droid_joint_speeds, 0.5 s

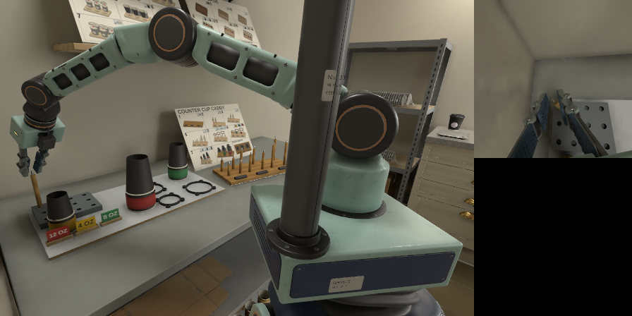R joints -63 64 9 51 -28 33 32, 398 744 157, 36 46 -81, 79 -62 0, 21. Torso joints 393. Camera -369 276 445, 93 -16 -33, -16 -99 4

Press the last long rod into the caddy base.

[0.00, 0.00, 0.00, 0.00, 0.00, 0.00, 0.00, 1.00, 0.000]
